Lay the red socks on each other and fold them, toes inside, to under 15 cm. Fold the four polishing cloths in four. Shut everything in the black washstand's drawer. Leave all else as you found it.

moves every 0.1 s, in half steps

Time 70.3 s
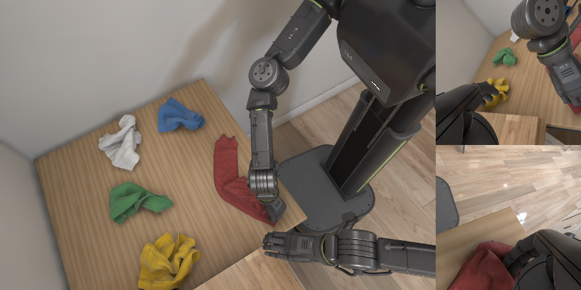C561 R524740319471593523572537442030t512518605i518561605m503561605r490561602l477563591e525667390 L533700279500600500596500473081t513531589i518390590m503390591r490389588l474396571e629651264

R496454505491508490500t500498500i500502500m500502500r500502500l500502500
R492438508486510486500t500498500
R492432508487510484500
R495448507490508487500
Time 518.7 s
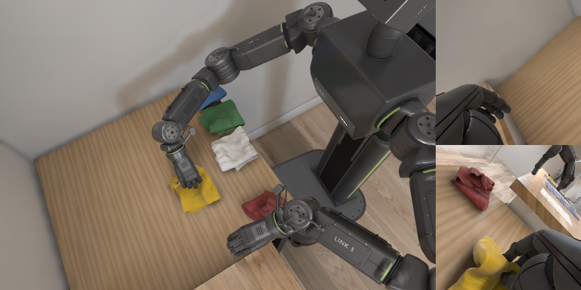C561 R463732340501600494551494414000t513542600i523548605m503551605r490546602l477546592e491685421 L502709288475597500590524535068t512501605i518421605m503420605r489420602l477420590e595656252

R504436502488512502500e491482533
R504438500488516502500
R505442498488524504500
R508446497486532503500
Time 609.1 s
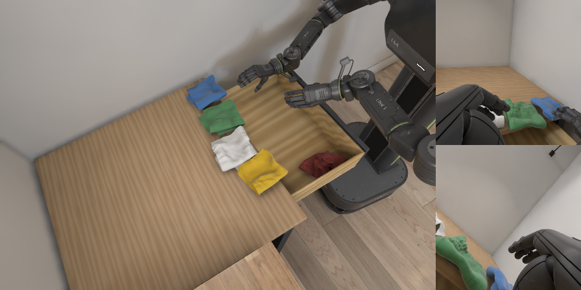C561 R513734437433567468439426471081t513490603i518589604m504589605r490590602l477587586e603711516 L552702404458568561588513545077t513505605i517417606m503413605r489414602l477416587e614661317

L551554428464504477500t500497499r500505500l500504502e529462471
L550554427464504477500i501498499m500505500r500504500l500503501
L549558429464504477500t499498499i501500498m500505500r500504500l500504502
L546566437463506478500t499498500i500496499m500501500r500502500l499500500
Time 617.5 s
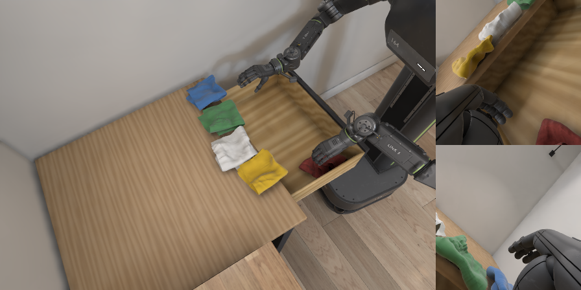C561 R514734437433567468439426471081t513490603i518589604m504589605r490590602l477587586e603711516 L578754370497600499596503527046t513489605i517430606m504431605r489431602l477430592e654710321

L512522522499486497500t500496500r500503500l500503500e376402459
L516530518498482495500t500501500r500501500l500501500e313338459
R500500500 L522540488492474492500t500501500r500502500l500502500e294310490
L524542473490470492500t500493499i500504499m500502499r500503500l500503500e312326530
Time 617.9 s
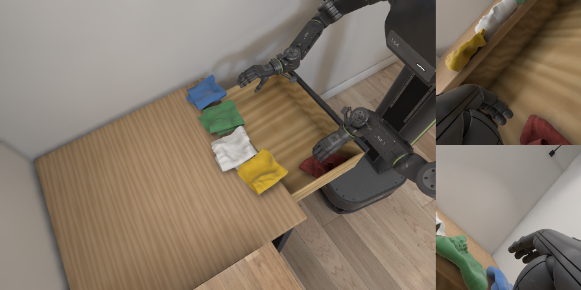C561 R513734437433567468439426471081t513490603i518589604m504589605r490590602l477587586e603711516 L580759375499600499593501536045t513489605i517430606m504432605r490433602l477431592e630692316

L526542468487466490500t500496500i500503500m500504500e340362568
L524544478487464490500t500497500i500505500m500504500e371408592
L519534486490470494500t500496500m500501500e410444582
Lt500501500i500501500m500501500r500501500e447468554
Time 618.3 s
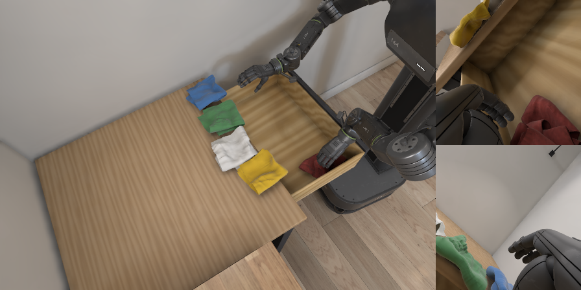C561 R513734437433567468439426471081t513490603i518589604m504589605r490590602l477587586e603711516 L584765372504600494586500551035t513483604i517436606m504435605r490435602l477434592e608675327

Lt500501500i500501500m500501500
hold
hold
L503500499
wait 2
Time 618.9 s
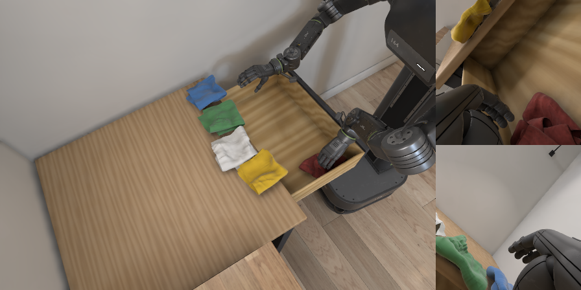C561 R513734437433567468439426471081t513490603i518589604m504589605r490590602l477587586e603711516 L584766372505600493585500553036t513485604i517436606m504436605r490436602l477434592e605673331

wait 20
L502500501501500498500r500499500
L500502500506498490500t500501500i500499500m500499500l500499500
L498504499511498479500t500503500i500498500m500497500r500497500l500498500
L498506499517496470500r500498500
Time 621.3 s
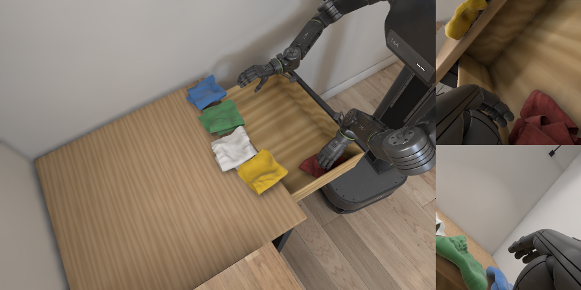C561 R513734437433567468439426471081t513490603i518589604m504589605r490590602l477587586e603711516 L584767372511599496584492554039t512486604i517435606m504435605r490434602l477433592e606672330

L496506500521496465500i500498500r500498500l500498500
L495506502523496464500t500502500i500498500m500498500r500498500l500498500
L495506502523496466500e518502477
L497508501516498476500e518514482
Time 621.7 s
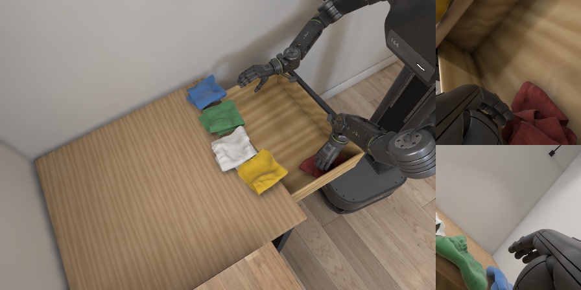C561 R513734437433567468439426471081t513490603i518589604m504589605r490590602l477587586e603711516 L583768372530595508579471554043t512488604i517433606m504432605r490432602l477431592e607670327

L502512501e519526486
L504516502e516530492
L504518502501500498500e515532495
L504518500
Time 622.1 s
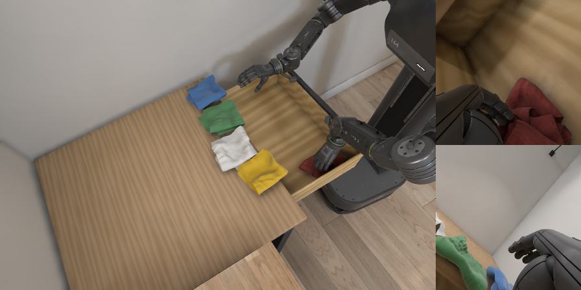C561 R513734437433567468439426471081t513490603i518589604m504589605r490590602l477587586e603711516 L584770373534594510578466553043t512489604i517433606m504432605r490432602l477430592e610675325

L504516500
L503512499
hold
hold
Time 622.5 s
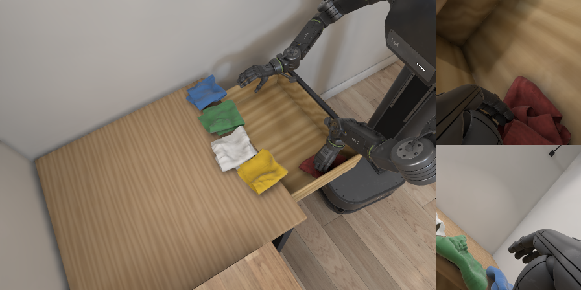C561 R513734437433567468439426471081t513490603i518589604m504589605r490590602l477587586e603711516 L584772373534594510578466553043t512489604i517433606m504432605r490432602l477430592e611677325

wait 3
Lt500499500i500501500r500503500l500503500
Lt501493500i500503500m500501500r500506500l500506500
Lt500496500i500504500m500503500r500503500l500502500
L504500502t500497500m500505500r500502500l500502500
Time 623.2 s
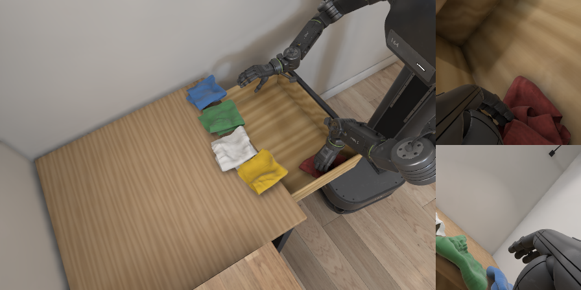C561 R513734437433567468439426471081t513490603i518589604m504589605r490590602l477587586e603711516 L584772373534594510578466553038t513485605i517435606m504433605r490436602l477435592e611677325

Lt500496499i500503499m500502500r500504500l500504500
Lt500501500i500501500r500502500l500501500
Lt500498500i500502500m500501500r500503500l500503500
Lt500492499i500505500m500503500r500504500l500503500
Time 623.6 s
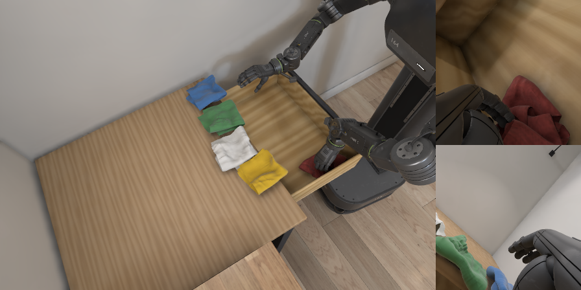C561 R513734437433567468439426471081t513490603i518589604m504589605r490590602l477587586e603711516 L584772373534594510578466553034t513483604i517438605m504436605r490439602l477437592e611677325

Lt501484496i500509498m500505499l500504500
Lt502480495i500511498m500506499r500504500l500504500
Lt501486496i500509498m500506499r500504500l500504500
L503500499t501491498i500507499m500505500r500504500l500504500
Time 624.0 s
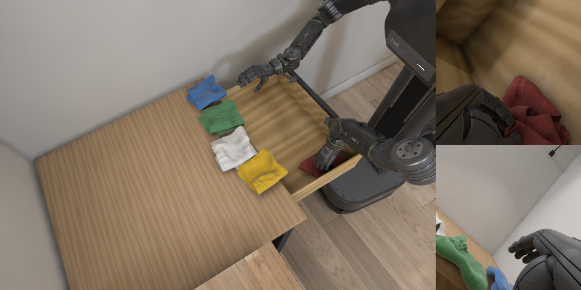C561 R513734437433567468439426471081t513490603i518589604m504589605r490590602l477587586e603711516 L584772373534594510578466553010t514467601i517447604m504441604r490443602l477441592e611677325

Lt500497499m500504499r500504500l500505500
Lt500496499i500504499m500504499r500504500l500505500
Li500505499m500503500r500504500
L504500502t500493498i500506498m500503500
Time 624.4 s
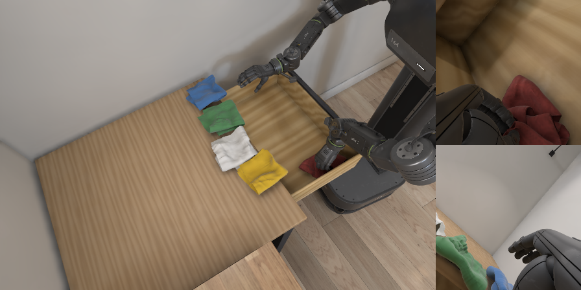C561 R513734437433567468439426471081t513490603i518589604m504589605r490590602l477587586e603711516 L584773373534594510578466553003t514464600i518450604m504447603r490448602l476447592e611677325

Lt500492497i500507498m500503500r500502500l500502500
Lm500504499r500502500l500502500
Lt501491497i499508498r500502500l500503500
Lr500502500
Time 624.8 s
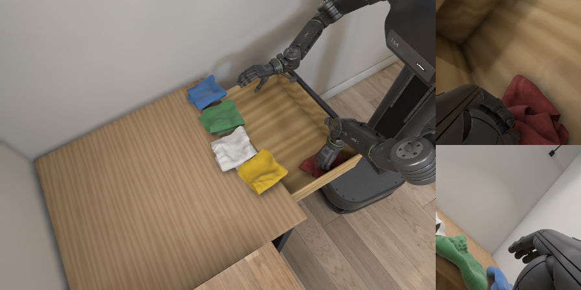C561 R513734437433567468439426471081t513490603i518589604m504589605r490590602l477587586e603711516 L584773373534594510578466553001t514463601i518450604m504449604r490451602l476449592e611678325

L504500500i499509497m500503499r500502500
Lt501490496i500510497r500502500l501502500
Lm500503500
hold
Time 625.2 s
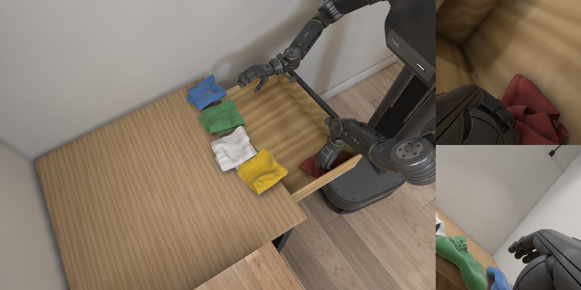C561 R513734437433567468439426471081t513490603i518589604m504589605r490590602l477587586e603711516 L585773373534594510578466553000t514463602i518450605m504450604r490453602l477452592e611678325

Lt501489495i499511496m500504499r500501500l500501500
Lt500488495r500502500l500501500
Li499511496
hold
Lt501488495i500512496l500501500
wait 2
Lt501487494m500504499r500501500
hold
Ll500501500
Li499512496
hold
Li499513495
Lt500486494r500501500
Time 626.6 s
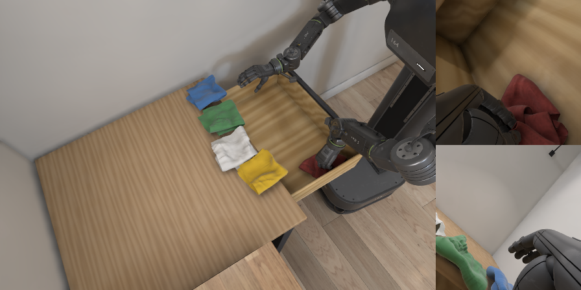C561 R513734437433567468439426471081t513490603i518589604m504589605r490590602l477587586e603711516 L585773373534594510578466553000t515464602i519451606m503453604r490457602l477455592e611678325

Lm500504499
hold
Ll500501500
Lt500485493i498513495
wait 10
L504488502500500504500
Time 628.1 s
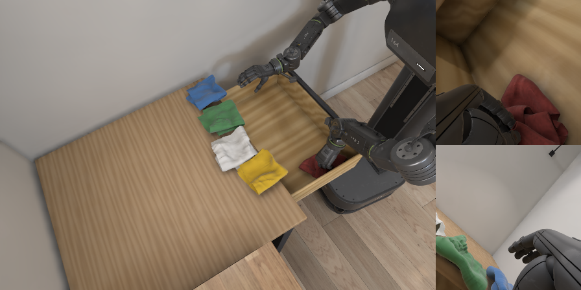C561 R513734437433567468439426471081t513490603i518589604m504589605r490590602l477587586e603711516 L585773373534594510578466553000t514464602i517451606m503453604r490457602l477456592e611678325

L505478504501502507500
L507470505500502511500
L507468505500502511500
L507466503499502513500
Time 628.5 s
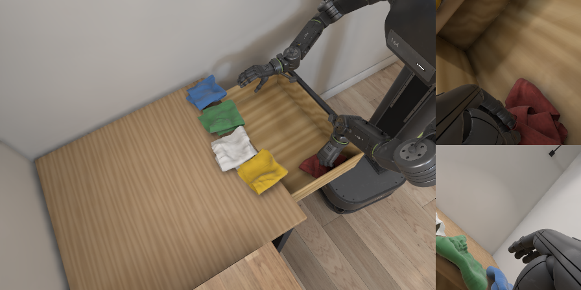C561 R513734437433567468439426471081t513490603i518589604m504589605r490590602l477587586e603711516 L585768374529595510580470552000t514464602i517451606m503453604r490457602l477456592e612676324

L507464503499502513500
L507460505499506513500e500476489
L506454507499508513500
L507452509500510511500
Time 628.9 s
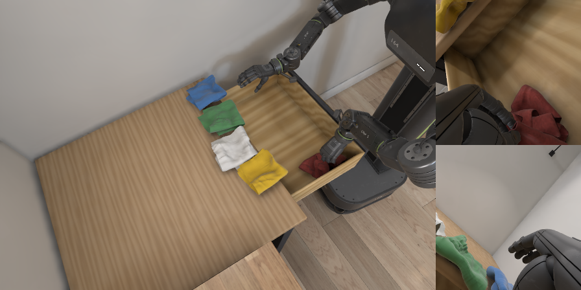C561 R513734437433567468439426471081t513490603i518589604m504589605r490590602l477587586e603711516 L586762375522597509583476550000t514463602i517451606m503453604r490457602l477456592e612673322

L505448509499512513500
L507448509500512511500
L505448509499512513500
L507448509499512513500e500470494
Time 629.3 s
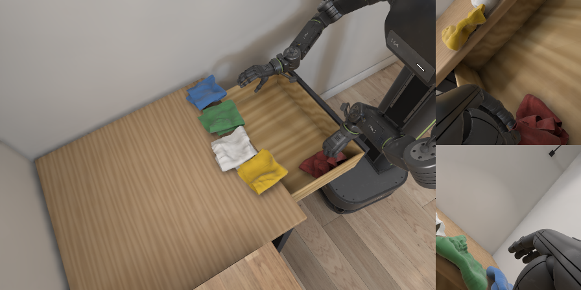C561 R513734437433567468439426471081t513490603i518589604m504589605r490590602l477587586e603711516 L586754376517598507588482544000t514463602i517451606m503453604r490457602l477456592e613669320

L505450509498510510500
L504464506499508508500
hold
L504492502
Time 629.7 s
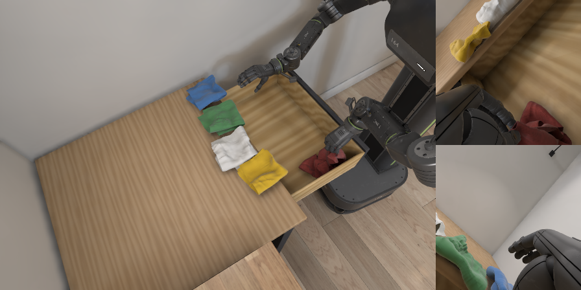C561 R513734437433567468439426471081t513490603i518589604m504589605r490590602l477587586e603711516 L586749377513599506590486541000t514463602i517451606m503453604r490457602l477456592e613665319

hold
L503498499
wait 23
L492480503501510507500
L480462507502518512500
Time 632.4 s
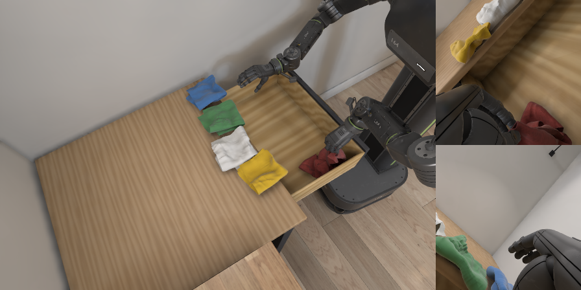C561 R513734437433567468439426471081t513490603i518589604m504589605r490590602l477587586e603711516 L586748377512599506591487540000t514463602i517451606m503453604r490457602l477456592e613665319

L472448510501526518500
L467442512503530519500e507456488
L467440512504532521500r500501500e509452489
L467440512504532521500e512454486
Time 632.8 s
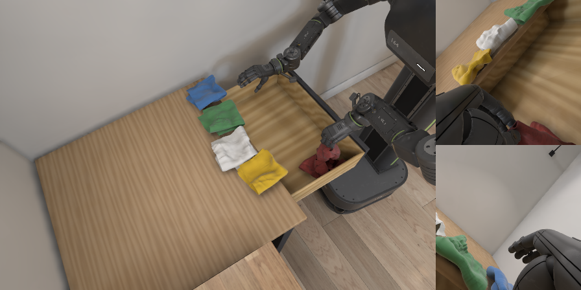C561 R514734437433567468439426471081t513490603i518589604m504589605r490590602l477587586e603711516 L582741379505600506596494527000t514463602i517451606m503454604r490457602l477456592e614658317

L468440510504532521500
L468440510502532520500
L470442514502532520500
L473444519503534519500
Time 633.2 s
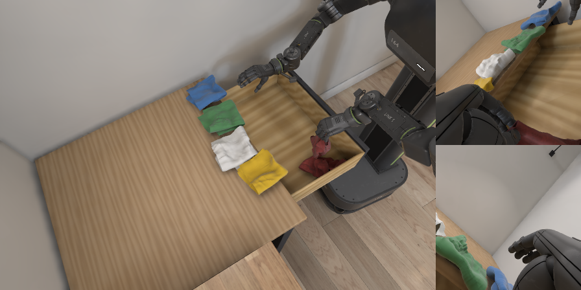C561 R513734437433567468439426471081t513490603i518589604m504589605r490590602l477587586e603711516 L575730381493599508599506508000t514463602i517451606m503454604r490458602l477456592e617652314

L474446522505536519500
L476446522505538519500e517462490
L476446522503538519500e517466490
L476446522504538517500e516464492
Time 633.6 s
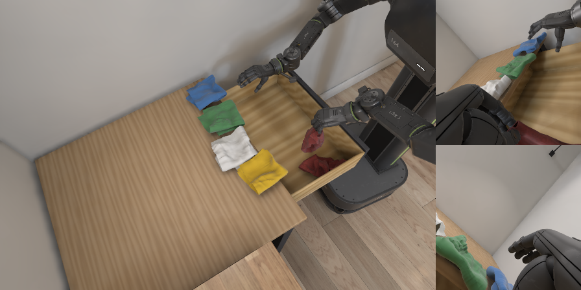C561 R513734437433567468439426471081t513490603i518589604m504589605r490590602l477587586e603711516 L571723384486598511598515491000t515463602i517451606m503454604r490458602l477456592e619647313

L476444522504538517500e519468491
L476446522504538517500e516468494
L476446522503538519500e516472492
L476446522503538519500e512474496
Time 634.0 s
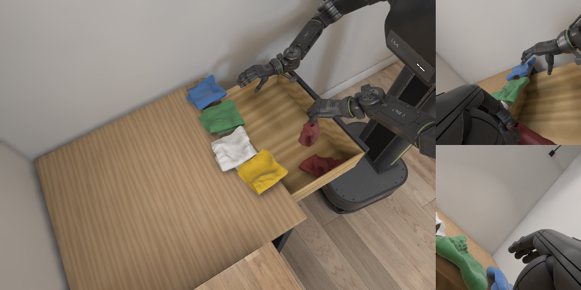C561 R513734437433567468439426471081t513490603i518589604m504589605r490590602l477587586e603711516 L566713388479596517591525469000t514463602i517451606m503454604r490458602l477456592e622641312

L477450523504536517500e509474499
L479452526503532514500
L478456528504530512500
L480458528502530512500
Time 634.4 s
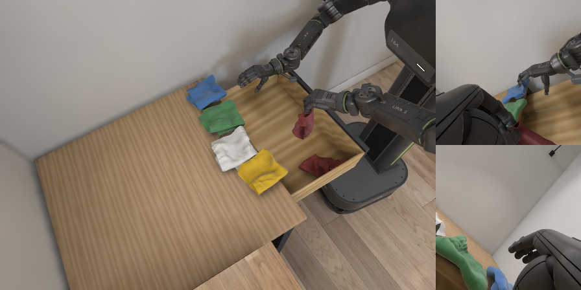C561 R514734437433567468439426471081t513490603i518589604m504589605r490590602l477587586e603711516 L562706392475594523582533453000t515463602i517450606m503454604r490458602l477456592e622637312

L478458528502530512500
L480458528502530512500
L480458528502528512500
L480458528502528512500
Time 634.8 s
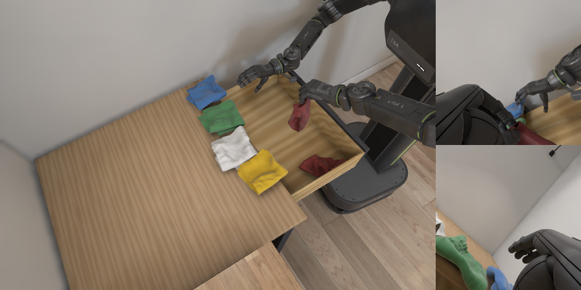C561 R513734437433567468439426471081t513490603i518589604m504589605r490590602l477587586e603711516 L558699397474592528571538440000t515463602i517450606m503454604r490458602l477456592e621633315

L479458530502528512500
L480460527501528509500
L485470520501520507500
L494482510500512504500
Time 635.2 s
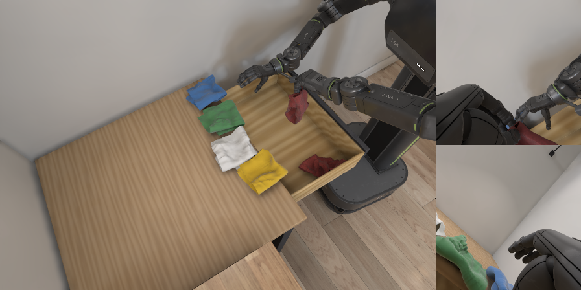C561 R513734437433567468439426471081t513490603i518589604m504589605r490590602l477587586e603711516 L554693401473591532559542431000t515462602i517450606m503454604r490458602l477456592e619630318

L498492504
hold
hold
Lt500486494
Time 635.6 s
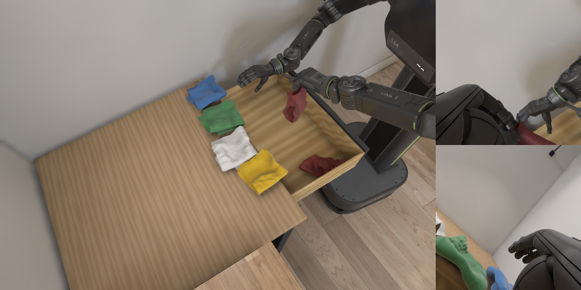C561 R513734437433567468439426471081t513490603i518589604m504589605r490590602l477587586e603711516 L554692402473591533557542430000t515462602i517450606m503454604r490458602l477456592e619630318

hold
hold
Li499515495m501503499l500501500
hold
